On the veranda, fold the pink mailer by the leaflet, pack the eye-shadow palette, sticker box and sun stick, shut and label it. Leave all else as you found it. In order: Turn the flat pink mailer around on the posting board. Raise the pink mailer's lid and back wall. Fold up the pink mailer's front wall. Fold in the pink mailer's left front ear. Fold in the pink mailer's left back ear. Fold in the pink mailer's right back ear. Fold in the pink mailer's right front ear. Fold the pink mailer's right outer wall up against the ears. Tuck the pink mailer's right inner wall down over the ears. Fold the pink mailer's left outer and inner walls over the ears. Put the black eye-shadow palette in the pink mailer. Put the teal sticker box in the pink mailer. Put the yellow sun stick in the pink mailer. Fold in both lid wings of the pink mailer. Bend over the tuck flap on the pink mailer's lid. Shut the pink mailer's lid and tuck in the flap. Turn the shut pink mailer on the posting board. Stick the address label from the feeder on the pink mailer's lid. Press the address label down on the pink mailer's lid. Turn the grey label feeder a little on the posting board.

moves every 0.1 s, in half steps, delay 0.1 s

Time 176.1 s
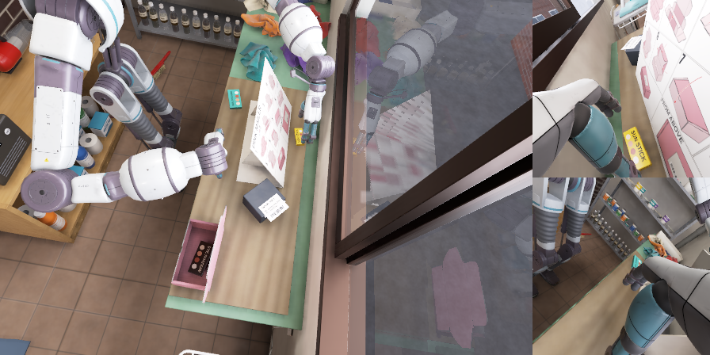C564 R483754398517598512491490599119t521482650i530634652m505634652e375713336 L568758437495600499489501599109t521507653i529377655m506377654e513679557

R510506606521510501500 L500500500
R508508605514506499500
R510506606506502494500
R509506603498498492500
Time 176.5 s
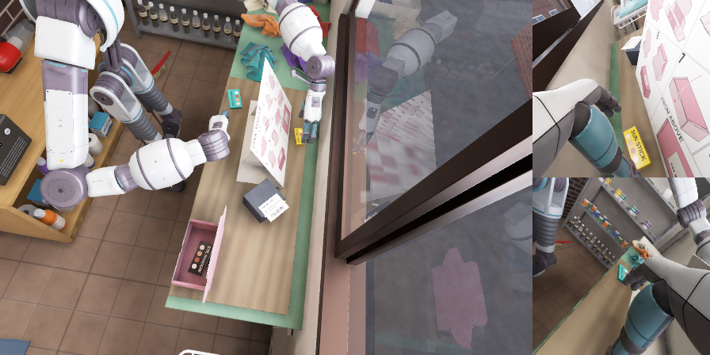C564 R485755418517596521497479598119t521482650i530634652m505634652e378722342 L568758437495600499489501599109t521507653i529377655m506377654e513679557

R507504602493496491500
R506504596493494491500e542544543
R506504592493494491500e541546548
R506504587493494491500
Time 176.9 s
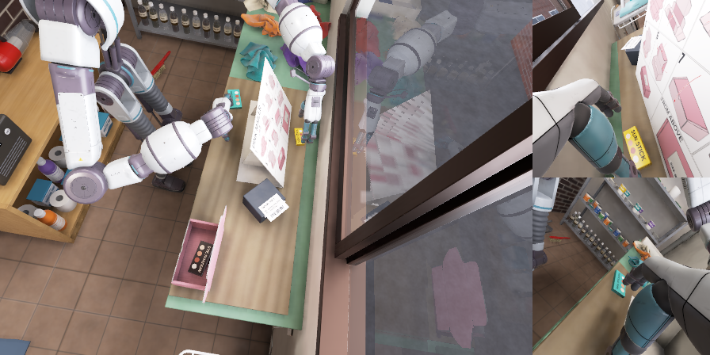C564 R487756441523596518492484598119t521482650i530634652m505634652e389734353 L568758437495600499489501599109t521507653i529377655m506377654e513679557

R507504583493496491500
R506504580495496492500
R505504577494496494500
R506504573494496494500
